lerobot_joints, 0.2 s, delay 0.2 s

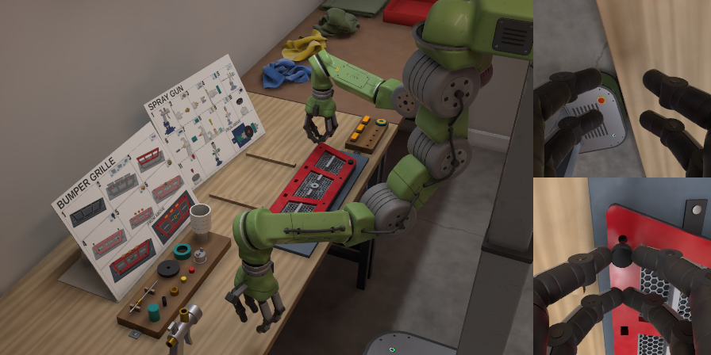R joints 15 0 40 57 140 118 -55, 508 -313 93, 0 0 -100, -100 0 0, 14, tips 19 -14 146, 18 15 147, -18 6 146, -18 -6 146. L joints 47 -9 37 77 131 133 -111, 346 481 117, 0 0 -100, 96 -27 0, 29, tips 18 23 146, 18 -23 146, -18 -23 146, -18 23 146. Torso joints 837. Base. Camera -100 1379 1209, 35 -74 -58, -91 -42 0
{"right_j1.pos": 15.2, "right_j2.pos": -0.1, "right_j3.pos": 39.6, "right_j4.pos": 56.8, "right_j5.pos": 140.0, "right_j6.pos": 118.3, "right_j7.pos": -55.2, "right_grip.pos": 11, "right_thumb_x.pos": 18.6, "right_thumb_y.pos": -14.3, "right_thumb_z.pos": 146.5, "right_index_x.pos": 18.4, "right_index_y.pos": 15.2, "right_index_z.pos": 146.8, "right_middle_x.pos": -18.4, "right_middle_y.pos": 6.1, "right_middle_z.pos": 146.3, "right_ring_x.pos": -18.4, "right_ring_y.pos": -6.3, "right_ring_z.pos": 146.3, "left_j1.pos": 46.9, "left_j2.pos": -9.2, "left_j3.pos": 36.8, "left_j4.pos": 77.4, "left_j5.pos": 131.3, "left_j6.pos": 132.6, "left_j7.pos": -111.1, "left_grip.pos": 23, "left_thumb_x.pos": 18.4, "left_thumb_y.pos": 22.5, "left_thumb_z.pos": 146.3, "left_index_x.pos": 18.4, "left_index_y.pos": -22.9, "left_index_z.pos": 146.4, "left_middle_x.pos": -18.4, "left_middle_y.pos": -23.0, "left_middle_z.pos": 146.3, "left_ring_x.pos": -18.4, "left_ring_y.pos": 22.8, "left_ring_z.pos": 146.4, "t1.pos": 837.2, "forward.pos": 0.0, "left.pos": 0.0, "turn_left.pos": 0.0}

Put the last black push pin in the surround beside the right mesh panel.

{"right_j1.pos": 15.2, "right_j2.pos": 0.6, "right_j3.pos": 37.7, "right_j4.pos": 56.2, "right_j5.pos": 141.4, "right_j6.pos": 115.7, "right_j7.pos": -53.8, "right_grip.pos": 0, "right_thumb_x.pos": 18.6, "right_thumb_y.pos": -10.1, "right_thumb_z.pos": 145.6, "right_index_x.pos": 18.4, "right_index_y.pos": 9.9, "right_index_z.pos": 144.9, "right_middle_x.pos": -18.4, "right_middle_y.pos": 0.9, "right_middle_z.pos": 144.1, "right_ring_x.pos": -18.4, "right_ring_y.pos": -1.2, "right_ring_z.pos": 144.1, "left_j1.pos": 47.0, "left_j2.pos": -9.2, "left_j3.pos": 36.8, "left_j4.pos": 77.4, "left_j5.pos": 131.3, "left_j6.pos": 132.6, "left_j7.pos": -111.1, "left_grip.pos": 23, "left_thumb_x.pos": 18.4, "left_thumb_y.pos": 22.6, "left_thumb_z.pos": 146.3, "left_index_x.pos": 18.4, "left_index_y.pos": -23.8, "left_index_z.pos": 146.4, "left_middle_x.pos": -18.4, "left_middle_y.pos": -23.7, "left_middle_z.pos": 146.7, "left_ring_x.pos": -18.4, "left_ring_y.pos": 23.5, "left_ring_z.pos": 146.9, "t1.pos": 837.2, "forward.pos": 0.0, "left.pos": 0.0, "turn_left.pos": 0.0}
